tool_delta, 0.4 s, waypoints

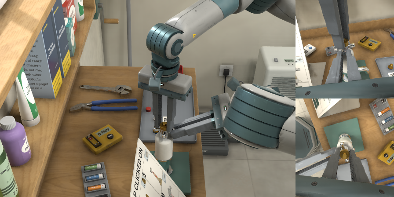R 37 730 799, 0 100 0, -89 0 45, 24. L 69 757 799, -91 42 2, 2 0 100, 10. Base. Camera 1775, -1 62 78, 100 1 0

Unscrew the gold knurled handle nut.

R500500500499500418476 L500500500500500500490 B500500500
